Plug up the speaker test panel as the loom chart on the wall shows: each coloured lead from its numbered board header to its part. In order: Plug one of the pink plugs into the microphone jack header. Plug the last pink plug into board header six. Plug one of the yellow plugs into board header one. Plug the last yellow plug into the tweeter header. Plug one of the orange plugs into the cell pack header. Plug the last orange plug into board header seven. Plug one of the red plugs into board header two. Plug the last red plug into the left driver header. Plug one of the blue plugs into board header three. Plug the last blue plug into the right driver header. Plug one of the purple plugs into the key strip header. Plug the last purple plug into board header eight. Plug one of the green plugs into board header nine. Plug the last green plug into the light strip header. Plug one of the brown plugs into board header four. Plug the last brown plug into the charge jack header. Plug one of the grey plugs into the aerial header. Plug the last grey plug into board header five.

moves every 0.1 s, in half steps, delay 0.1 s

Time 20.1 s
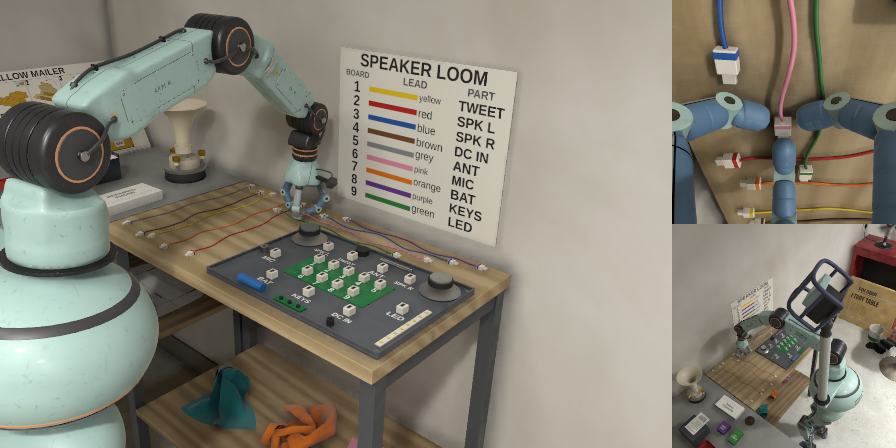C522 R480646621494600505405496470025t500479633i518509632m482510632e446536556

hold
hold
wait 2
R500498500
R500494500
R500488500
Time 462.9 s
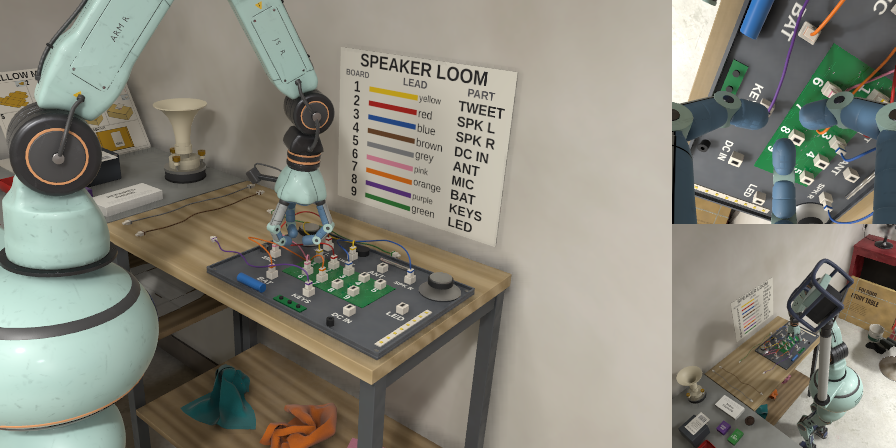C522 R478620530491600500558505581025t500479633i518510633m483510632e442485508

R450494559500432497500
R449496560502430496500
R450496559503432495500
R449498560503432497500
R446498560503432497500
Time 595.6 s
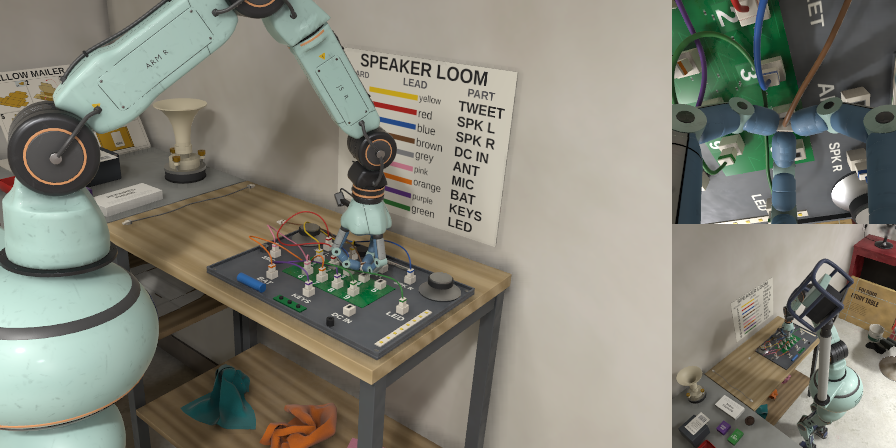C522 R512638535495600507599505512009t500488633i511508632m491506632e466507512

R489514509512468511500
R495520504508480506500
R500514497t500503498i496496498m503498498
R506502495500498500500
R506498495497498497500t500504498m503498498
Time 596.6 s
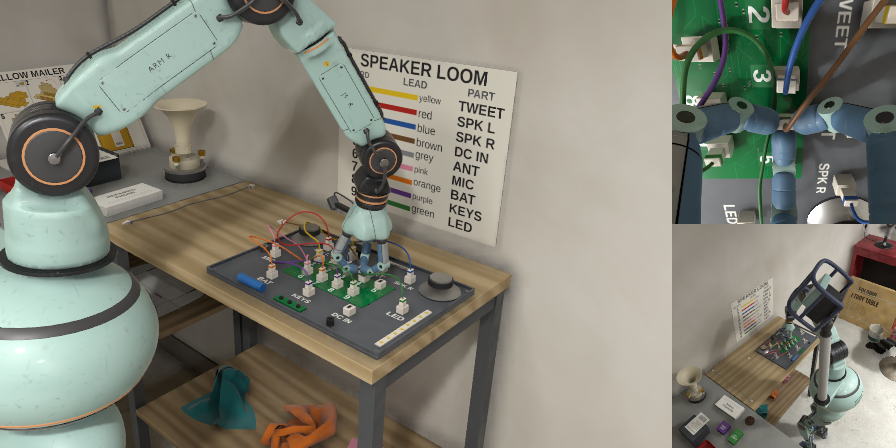C522 R512640535491599508595506530008t500487633i512508633m493504630e468510511

R505498496496500495500i496496497m499500500
R505498496i495496497m500499500
R503498497499500498500t500505497m501499499
Ri494496496
R498500501t500506496i493495495m502499499
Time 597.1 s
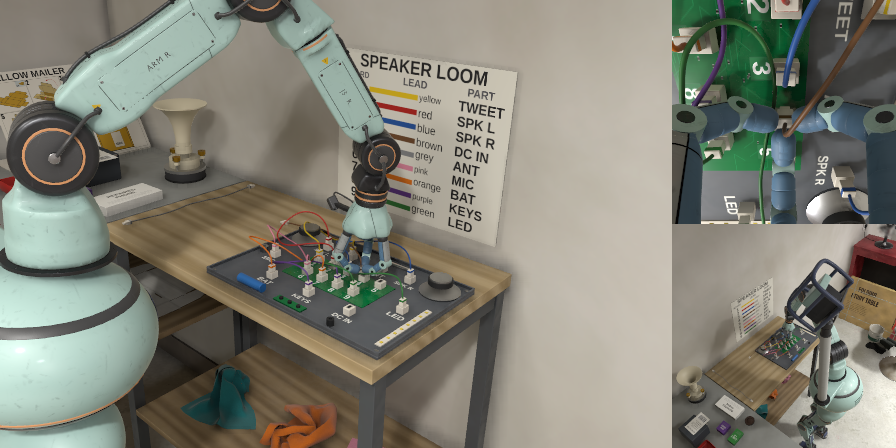C522 R513639534494600507595504530008t500487634i512508634m493504630e467509512

R497500503m502499499
R497496503t500506496i493494495m502499499
R498492501t500505497i495495496m500500501
R502490499
R505488496
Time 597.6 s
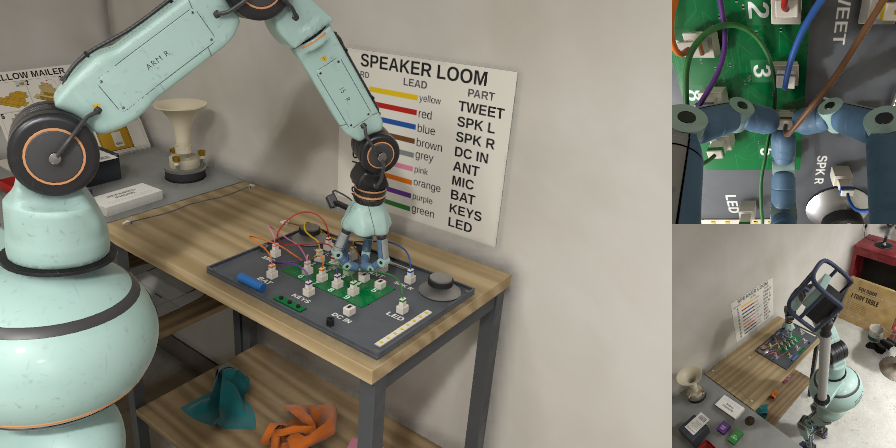C522 R513638535494600506595504530007t500488634i512509634m494503630e466508512

R506490495
R505496493
R505498493
R506500495
R505500496i494494496m501500499
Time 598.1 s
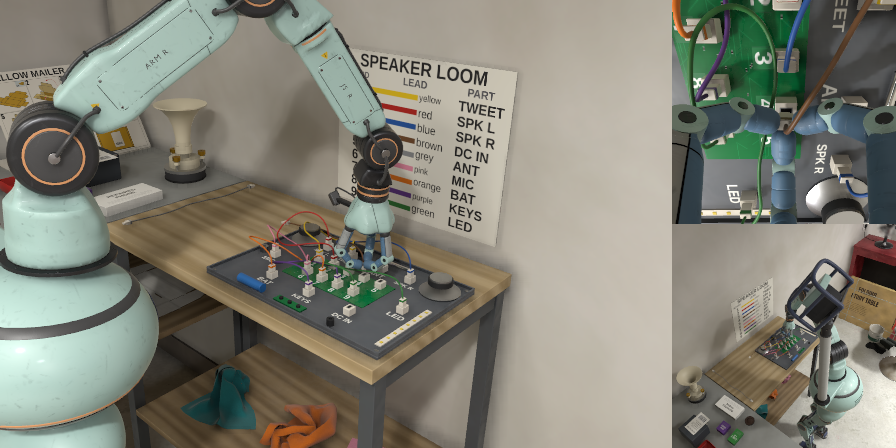C522 R514637533494600507595504530007t500488633i511509634m494503631e467507510

hold
hold
Rt500505497
R500500500499502498500
R505500496495510497500m501499499
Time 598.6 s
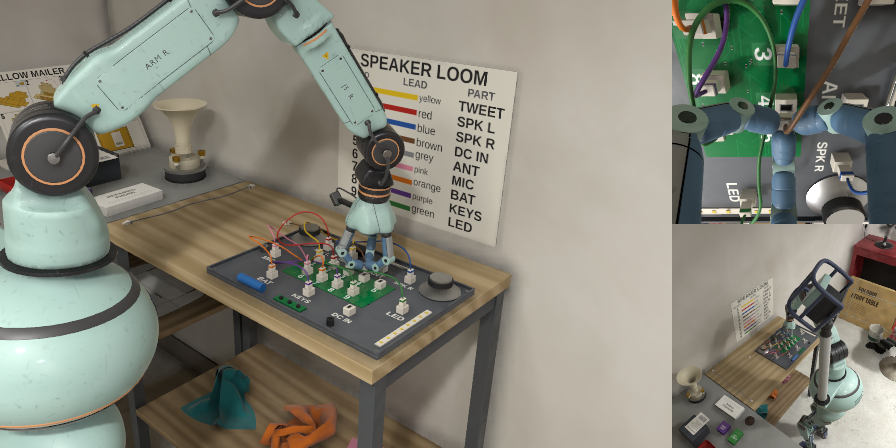C522 R515637533494600506596504529006t500488633i511509634m494504631e467507510

R508502491492518494500i494494495
R508504491489522491500m502499499
R505506493489522491500
R502506496489520491500
R499506498488520492500
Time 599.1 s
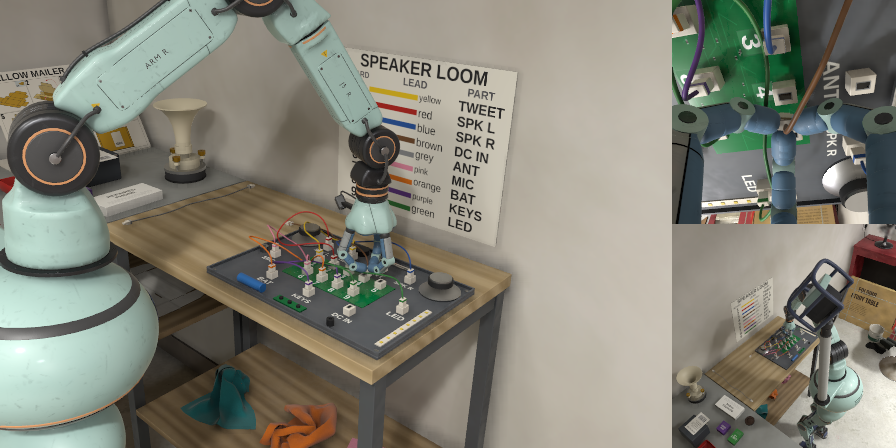C522 R516638530502600497599498510006t500488633i511509634m494504631e465507512

R497504505486518491500t500506496
R495504510485518489500m502499498
R494504511484516490500
R494504511483514493500
R495502512486510493500
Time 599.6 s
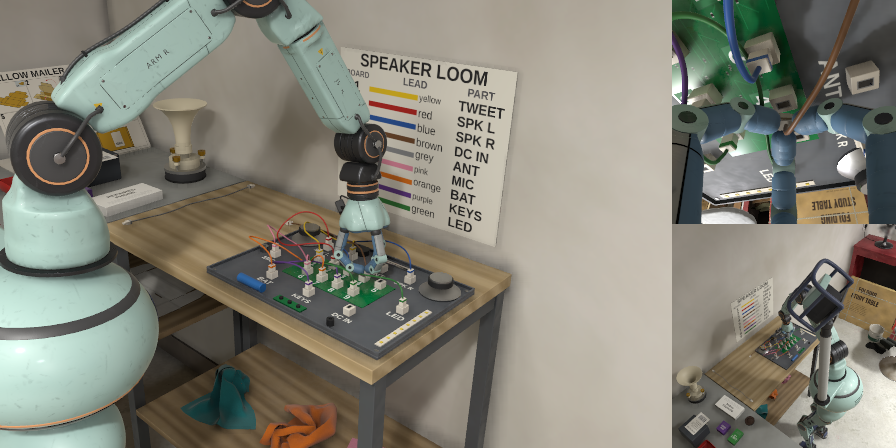C522 R515639532508598483599491495006t500488633i511509634m493504630e463509519

R495502512486506493500
hold
hold
hold
R498502501
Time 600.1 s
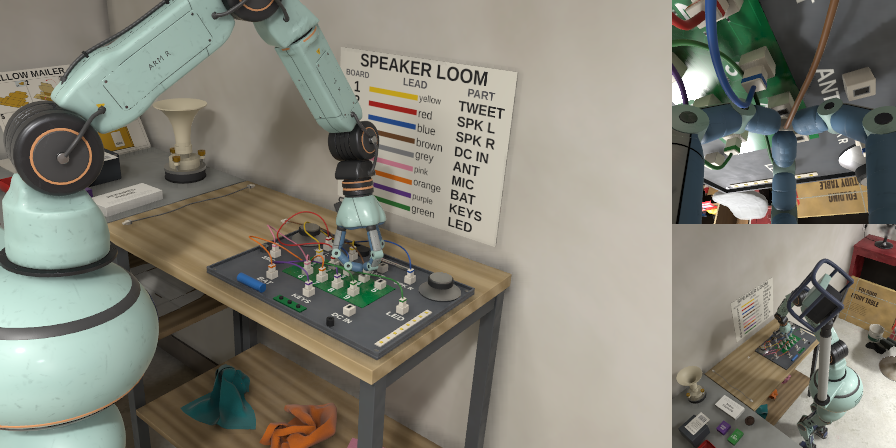C522 R515639533511597476599487493007t500489633i511509634m493504630e462510522

Rt500504497m502499500
Rt500501498i498496497m498501501
Rt500497499i502498498m495503502
Rt500496499i503499499m493504503
Rt500496500
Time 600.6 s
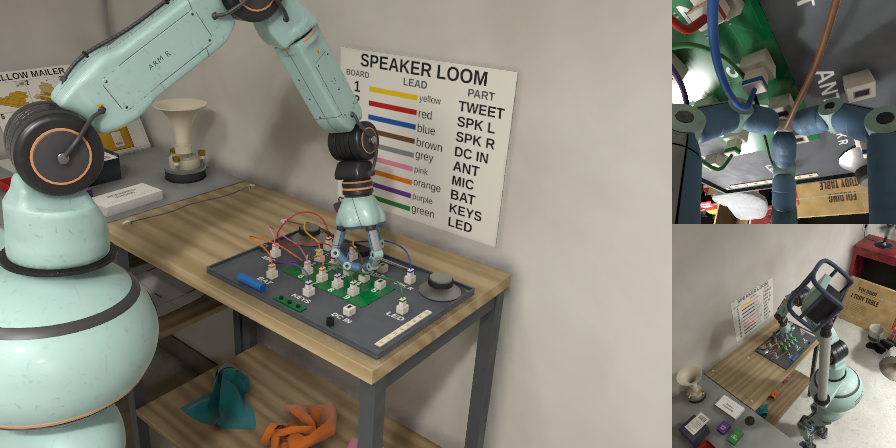C522 R515639534511597477599487493012t500485632i513508632m489507631e462510522

Ri502500500
hold
hold
hold
Rt500501500
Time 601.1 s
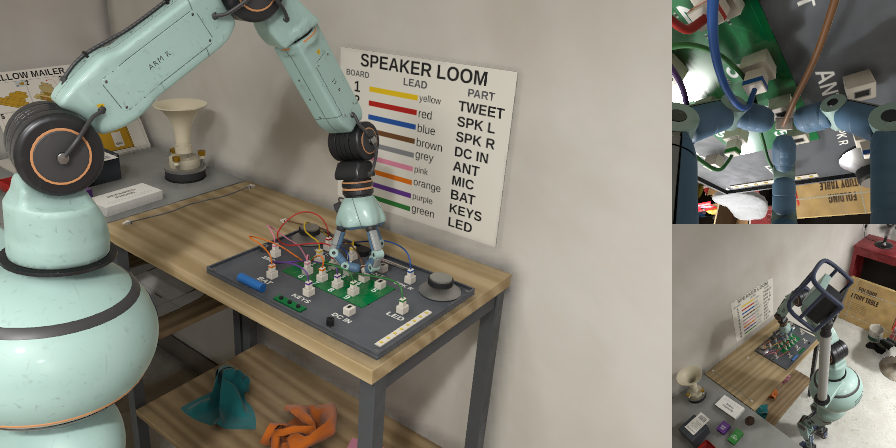C522 R515639533511597477599487493017t500483633i515508633m486508632e463510522

Ri499500500
hold
hold
Rt500505500i496497500m504497500
R498500501
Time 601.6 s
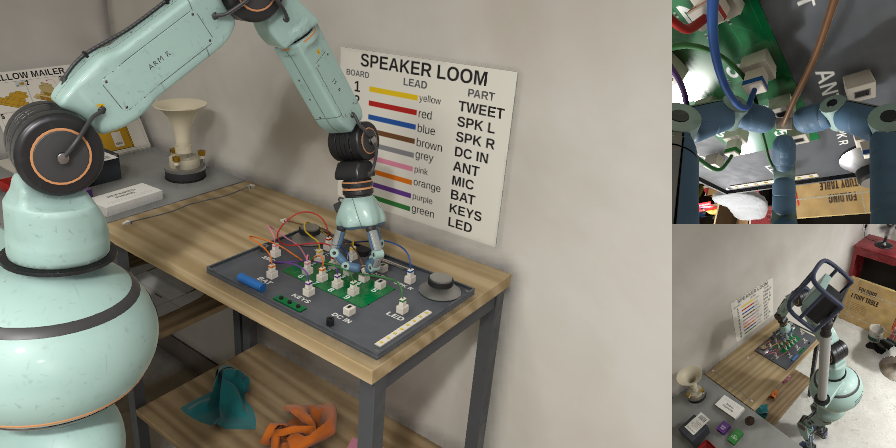C522 R515639533511597477599487493015t500485633i513508633m486508633e462510522

Rt500499500i500499500m504497500
Rt500502498i496497497m503499498
Rt500507496i491494494m507496495
Rt500511493i486492490m511494491
Rt500511493i486491489m511494491
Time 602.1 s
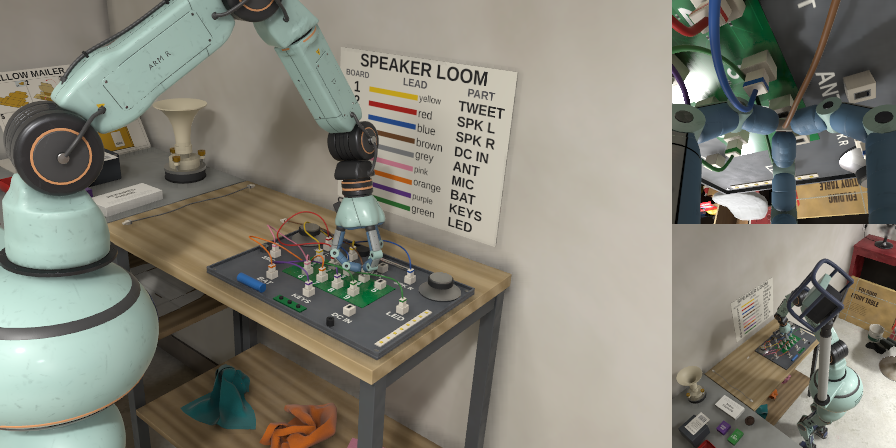C522 R514639534511597477599487493007t500487632i511508632m492505631e462510522

Rt500509495i489492492m508495494
Rt500508495i491493493m506496496
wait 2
Rt500507495i492494493m505497497
Rt500502498i496496497m501500500
Rt500498499i502499499m495503502
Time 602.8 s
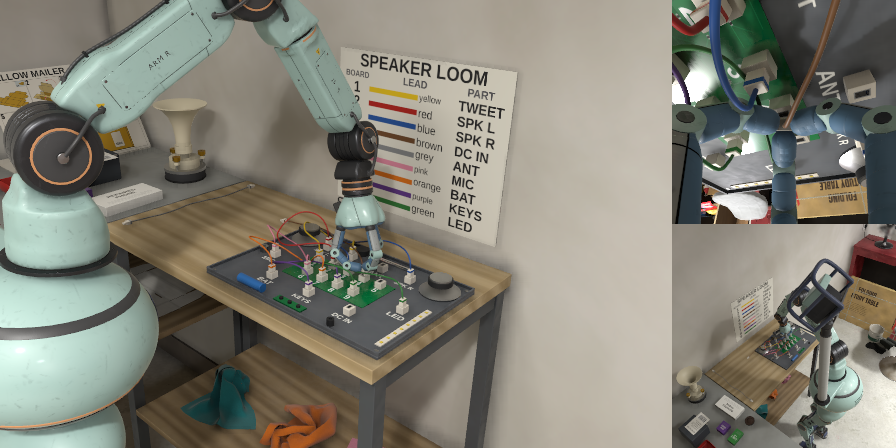C522 R514639534511597477599487493007t500487633i511508633m492504630e462510522

Rt500496500i504500500m493504503
Rt500496500m493504503
Rm496502502
Rt500499500
hold
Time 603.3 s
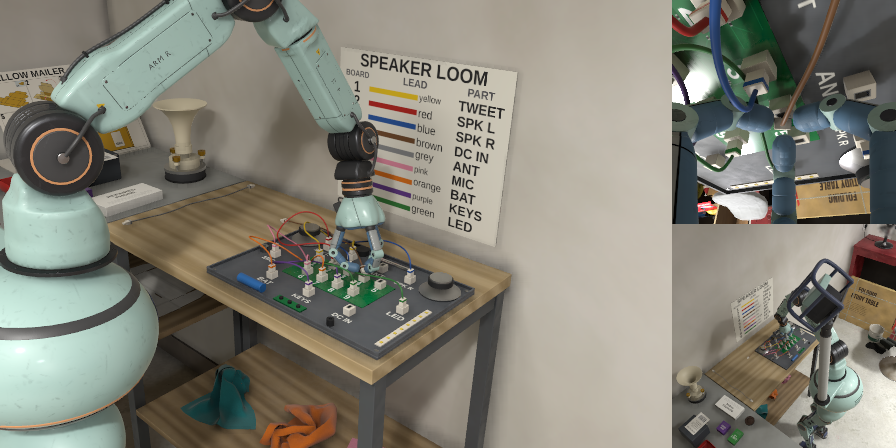C522 R514639534511597477599487493018t500483632i515508633m486508633e462510522

Rt500501500
R500502503
hold
R498502501
R498502501
hold
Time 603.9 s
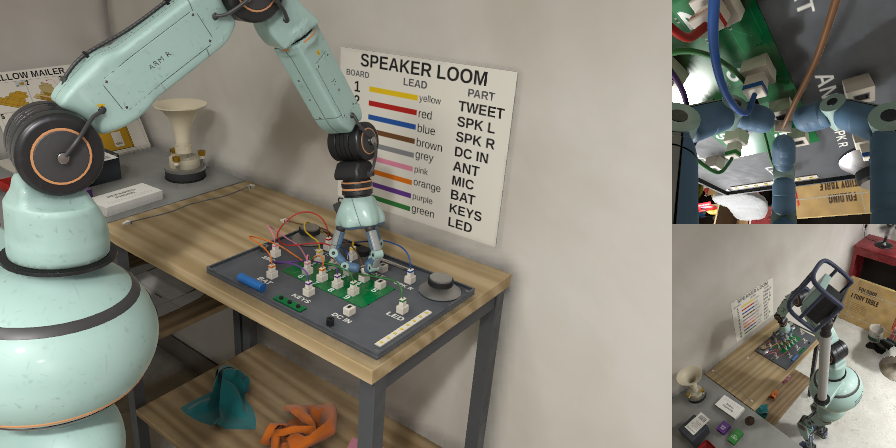C522 R514640534511597477599487493017t500484632i515508633m486508633e462510522

hold
hold
Rt500505500i495498500m505497500
hold
Ri495498500
Rt500502499i496498498m504498497
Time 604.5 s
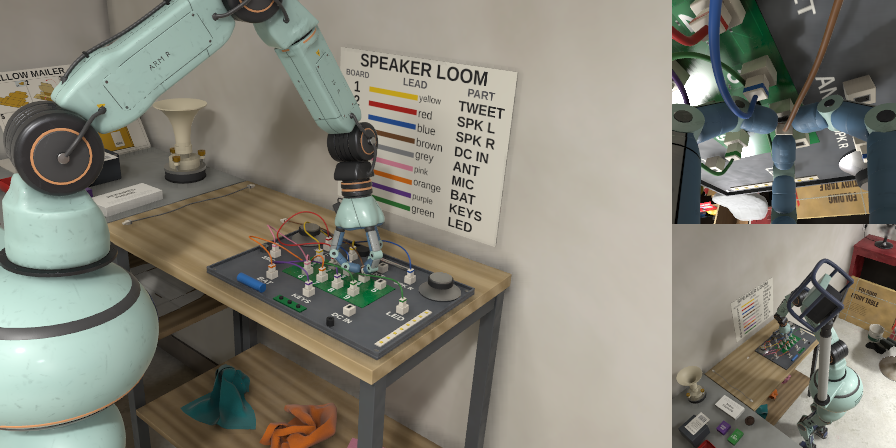C522 R514640534511597477599487493012t500487633i512507634m488507634e462510522

Rt500506496i490494493m510494493
Rt500510493i486492489m515492488
Rt500511493i485491489m515491488
hold
Ri487492490m514492488
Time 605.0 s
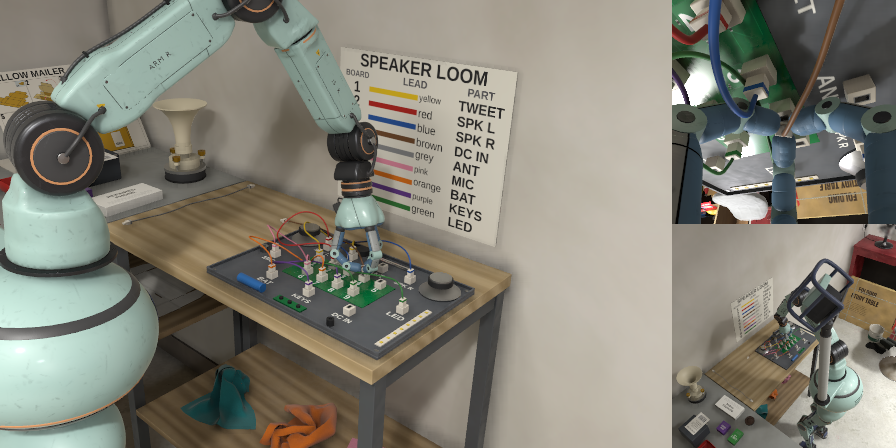C522 R514640534511597477599487493008t500489632i510507632m489506634e462510522

Rt500509494
hold
hold
hold
hold
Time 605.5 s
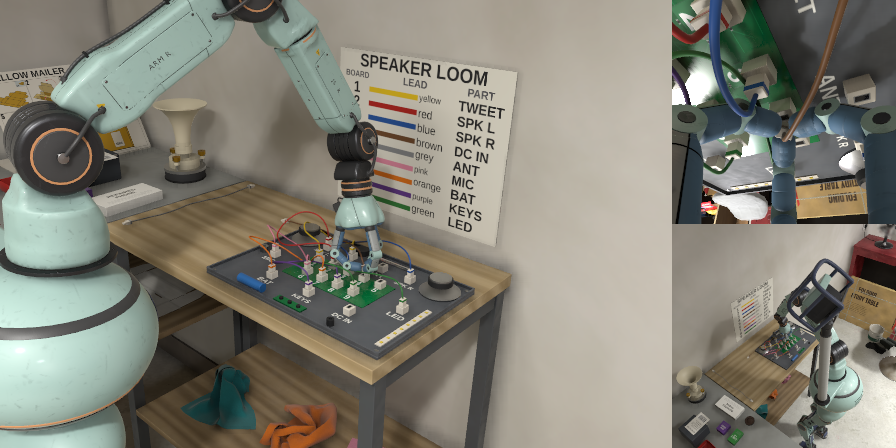C522 R514639534511597477599487493008t500489631i510507631m489506634e462510522

Rt500507496i489492492m513493489
Rt500502499i495495497m507496494
Rt500497501i502499500m499501498
Rt500495501i504501501m497502499
Rt500495501i504501501m497503499
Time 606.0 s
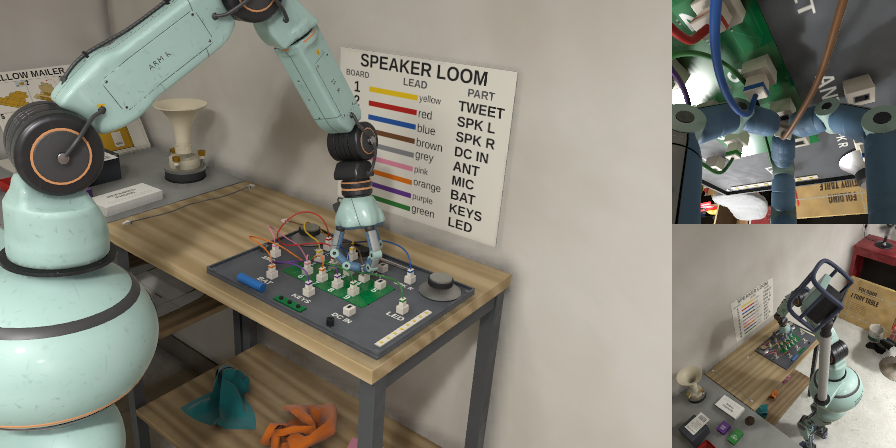C522 R514640534511597477599487493011t500486632i511507632m488506633e462510522

Ri504501501m497502500
Rt500499500i502501500m499501500
hold
Ri499500500
hold
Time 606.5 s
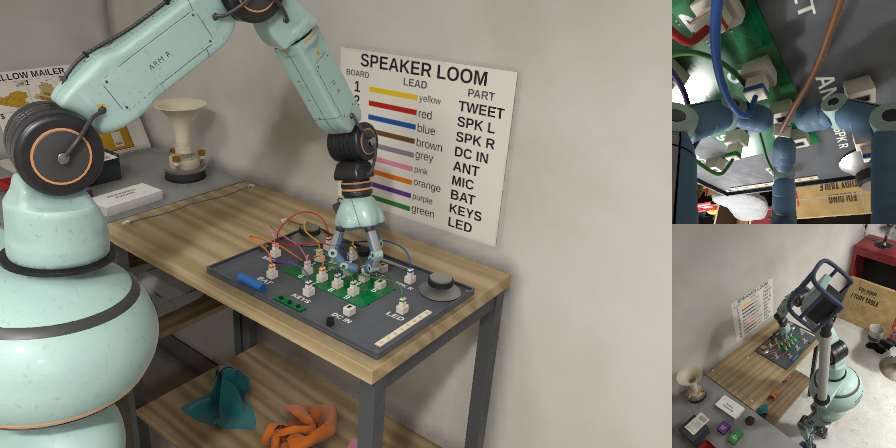C522 R514640534511597477599487493018t500483632i515509632m485509633e462510522

R500498500
hold
hold
hold
hold
